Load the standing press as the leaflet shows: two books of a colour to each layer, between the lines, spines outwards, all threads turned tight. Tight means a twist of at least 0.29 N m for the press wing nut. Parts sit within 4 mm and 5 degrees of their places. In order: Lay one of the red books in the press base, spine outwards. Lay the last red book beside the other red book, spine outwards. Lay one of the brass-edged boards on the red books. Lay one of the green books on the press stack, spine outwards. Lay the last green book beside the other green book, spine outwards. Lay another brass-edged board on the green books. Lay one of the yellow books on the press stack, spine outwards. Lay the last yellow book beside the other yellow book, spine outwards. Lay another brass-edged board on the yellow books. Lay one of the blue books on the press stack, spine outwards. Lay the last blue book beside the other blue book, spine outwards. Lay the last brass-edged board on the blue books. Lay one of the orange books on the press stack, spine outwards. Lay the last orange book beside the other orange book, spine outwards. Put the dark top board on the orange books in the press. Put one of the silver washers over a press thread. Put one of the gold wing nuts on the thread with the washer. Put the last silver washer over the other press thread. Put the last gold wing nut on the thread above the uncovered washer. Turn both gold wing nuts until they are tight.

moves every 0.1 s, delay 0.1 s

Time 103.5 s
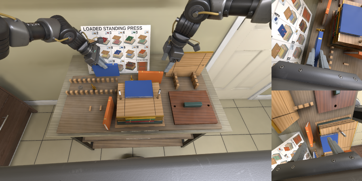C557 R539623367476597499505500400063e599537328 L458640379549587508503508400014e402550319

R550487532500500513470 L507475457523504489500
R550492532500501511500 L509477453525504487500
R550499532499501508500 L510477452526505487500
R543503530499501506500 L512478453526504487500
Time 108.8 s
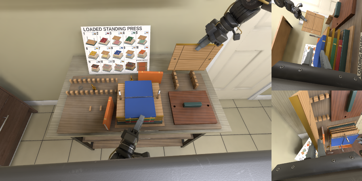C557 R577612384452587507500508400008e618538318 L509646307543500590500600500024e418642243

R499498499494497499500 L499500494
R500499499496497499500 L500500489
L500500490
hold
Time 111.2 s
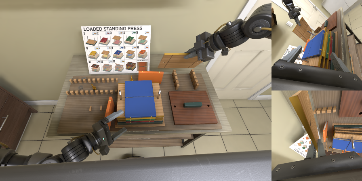C557 R559617373452577541501548412008e637549303 L486641301577527557506587451110e371610263

R474508476518497505500e512522484 L484488506479518501500
R474509473518497506500e512526483 L482488508479514504500
R473510472518496506500 L481487511479509507500
R472509471519496506500 L480485516479502511500
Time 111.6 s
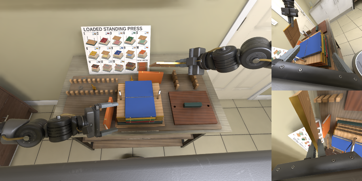C557 R550620364446563556500566425008e641556298 L480638304585541534494572430110e362591273

R472508471519496506500 L480485520479497514500
R472507470518497506500 L479484522480494517500
R471506468518497505500 L479483523480492518500
R469504466519497504500 L481479524480490519500e521434539
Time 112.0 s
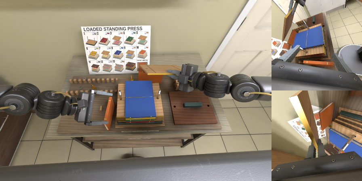C557 R537624350438540568496585447008e641577292 L470630312571567521487543411110e362563288

R468502466520498504500 L484475524480490520500
R467501466519499503500 L489468523481489520500
R467501464519500502500e466565484 L495463522482488519500
R466498463518503500500 L501461518484489517500
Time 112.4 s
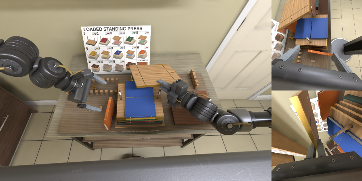C557 R524624336435518574494596471008e630603286 L465618321549587510494514401110e374536301

R465497463517506498500 L504465514487491514500
R464495465515508496500 L504473509492494510500
R466496466513509495500 L503483506495496506500
R471498472510508495500 L501492503498498503500e512487503
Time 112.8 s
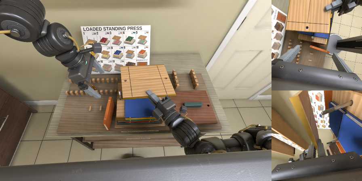C557 R510623322444505583497600492008e608629271 L466607326535594502503501400110e385522306

R478500479508506496500e462529461 L501497501
R487501488505503498500e479516473 L501499500
R495503494e491507486
R498501498502500500500e498501497
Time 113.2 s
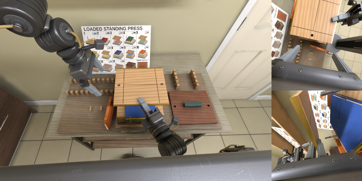C557 R505624316450502586500600498008e598637260 L467606326534594502504500400110e387520306

Re499500500
hold
hold
hold
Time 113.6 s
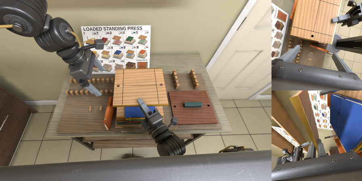C557 R504624316450501586501600499008e598637260 L467606326534594502504500400110e387520306

R501505500502500500500
R502511500503500501500
R501515499
R500515499
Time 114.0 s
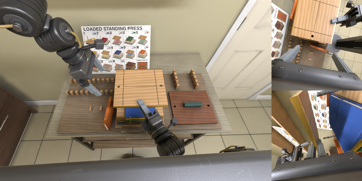C557 R505628316450499586500600501008e599637259 L467606326534594502504500400110e387520306

R500514499
R500512500
R500509500
R500505500
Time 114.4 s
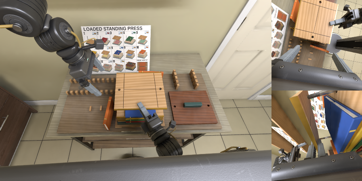C557 R505633316450499586500600501008e600637259 L467606326534594502504500400110e387520306

hold
hold
hold
R501506499 L503502503499500500460
R501514500500500500500 L508506507499500500460
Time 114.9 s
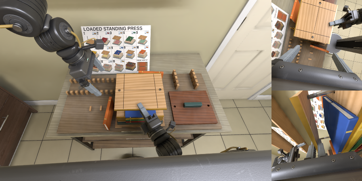C557 R505635316450499586500600501008e600637259 L467606327534594501504500400110e388521307

R501521500499499500500e501499502 L515511515500501499460
R501521501497499500500e501499503 L522516523501501498460
R500516500496500499500e500499501 L530521531500501497460
R500508500496500499500 L535524535500501497471
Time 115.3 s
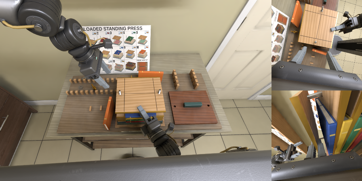C557 R505643316449504586500600496008e600637259 L475612336536593500503499400053e396526313

R500503500497500500500 L539526538500502497500
R500501500497500500510 L540528540501502497500
R500499500499500500506 L540528540501501497500
R500497500 L539527540501501497500
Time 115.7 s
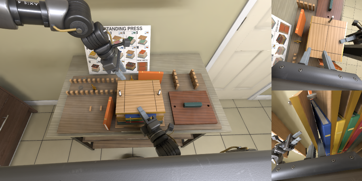C557 R505644316449508586501600491008e600637259 L489622350540592499500499400038e408534320

L540527540501501496500e552525511
L540527540501501496500
L538527539501501497500
R500499499 L535526536501501497500
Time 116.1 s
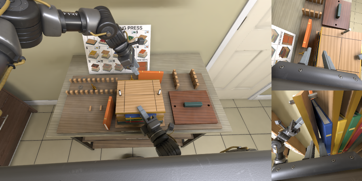C557 R505643316449507586501600492014e600637259 L505633366544590498498499400038e429544325

R500499496 L529523530
R500499493 L522518522501500498500
R500499487 L514512513
R500500483 L507507507501500499500
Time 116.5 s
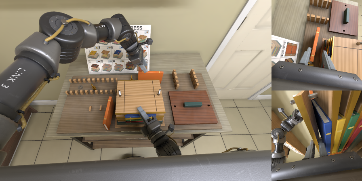C557 R505643313449507586501600492014e600637257 L516642377547588498497499400038e454558324

R500501481
R500501482 L500501501
R500501486
R500501490e499498495
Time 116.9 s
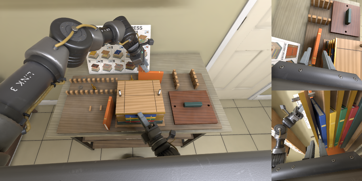C557 R505643307449507586501600492014e600638251 L517643379547588498497500400038e456560323

hold
hold
hold
hold
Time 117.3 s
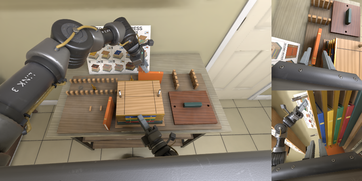C557 R505644306449507586501600492014e600638251 L517644379547588498497500400038e456560323

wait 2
R500497500499499500500 L500504500
R501494501499497500500 L499510500
R502486505499493500500 L499519500
R504477510498488499540 L500523500
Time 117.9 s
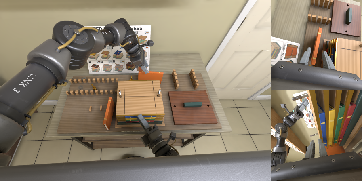C557 R505643306447508584501600491014e603636254 L517646379547588499497500400038e458563323

R505467517497483499540 L501521499
R507461521497479498540 L500515501500500500468
R508459523497476496540 L500508501
R509461523496475494540 L499505500
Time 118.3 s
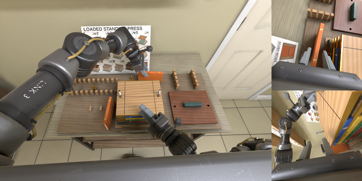C557 R507629313428512568506599488052e621618276 L517654379547588498497500400037e461570320

R509469524496476490540e545411555
R510475526495479486536e534415542
R511479530494483481500e519424536
R510481534493487479500
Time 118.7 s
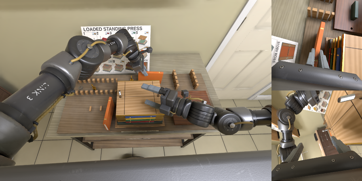C557 R511616323414528543524596487109e635586295 L516655379547588498497500400014e461570320

R509481539491493477500
R508480541490497476500 L500499500
R507480538490501478500 L500496500
R505483532491502481500 L499491500
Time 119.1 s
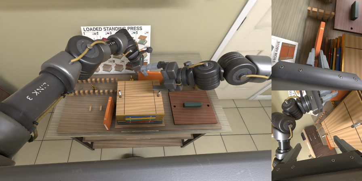C557 R514610336421553531550585482110e631564308 L516655379547588498497500400014e461570320

R504488522494502487500 L498481501499497499500
R503492513496502492500 L496471502497494498500
R501496505498501496500 L492461503494489496500
L489455504491485494500
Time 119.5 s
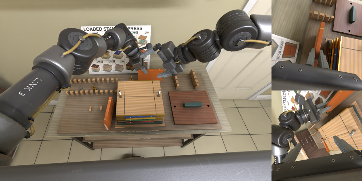C557 R516604347435570527565571472110e622548317 L515646379548587499503497400014e454561323

R499500500 L485455504488481492500
L484457501486479490500
L484462494485478490500
L485466486484478489500e441497499
